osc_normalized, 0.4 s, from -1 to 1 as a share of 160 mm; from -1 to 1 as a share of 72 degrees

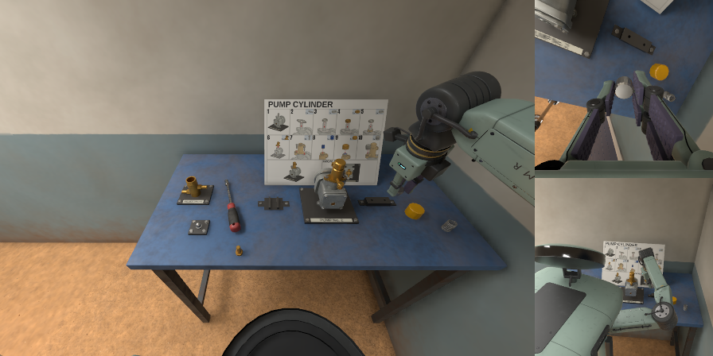R 660 -188 178, 27 -14 -95, 62 -73 28, 23. Base. Camera 235 24 532, 70 21 -69, 29 -96 0

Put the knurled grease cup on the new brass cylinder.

[0.012, 0.586, 0.193, 0.054, 0.167, -0.075, 0.76, 0.000, 0.000, 0.000]
